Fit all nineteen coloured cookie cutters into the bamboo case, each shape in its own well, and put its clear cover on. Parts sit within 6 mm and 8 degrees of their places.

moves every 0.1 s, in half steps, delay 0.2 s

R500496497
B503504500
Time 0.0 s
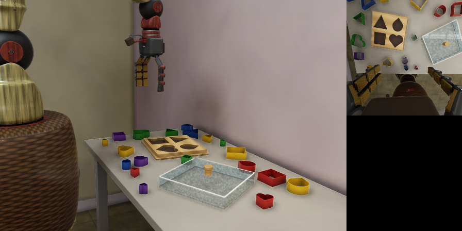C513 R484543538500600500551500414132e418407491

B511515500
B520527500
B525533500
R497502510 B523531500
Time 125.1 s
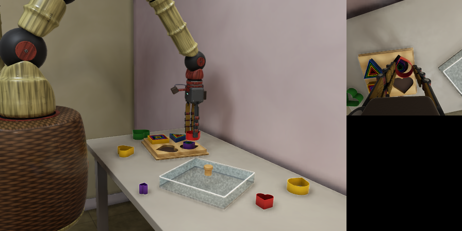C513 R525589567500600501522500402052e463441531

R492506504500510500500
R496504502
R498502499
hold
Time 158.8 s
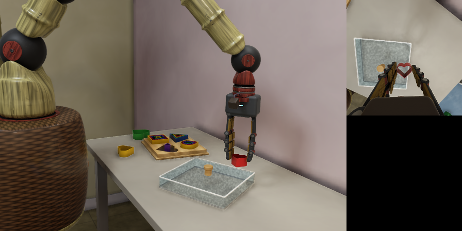C513 R554582483501600500587499451046e476443485

R436496590502522501500
R438496591500522500500
R435498591502524501500
R437496592502524501500
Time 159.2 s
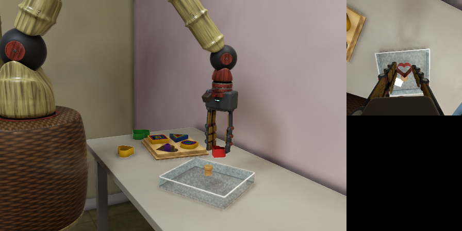C513 R541582503501600500578499437046e469437495

R438496591502522501500
R438496591502522501500
R436496590502522501500
R438496591502522501500
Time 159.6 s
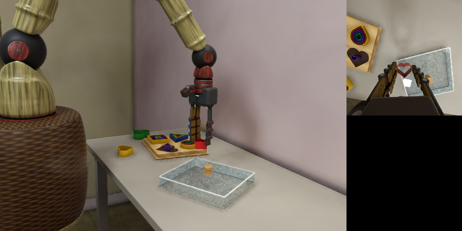C513 R528582522501600500566499424046e462433505

R436498590502522501500
R439502589502524501500
R437506588502524501500
R443516584502520501500
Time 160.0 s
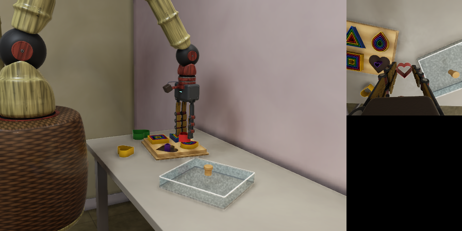C513 R515582542501600500552500415046e455430515

R450524575502518501500
R460528557502514501500
R473526540502510501500
R486520519503506500500
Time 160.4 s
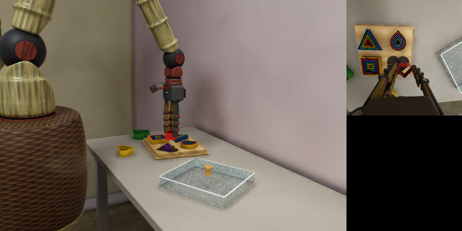C513 R504587560500600500538499408046e451432526

R494512505
R497506500
R498502499502500501500
hold
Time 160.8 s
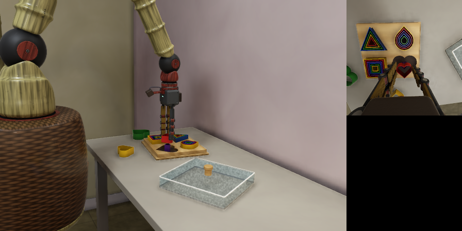C513 R501591564501600500535500406046e451434530

hold
hold
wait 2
R502498494
hold
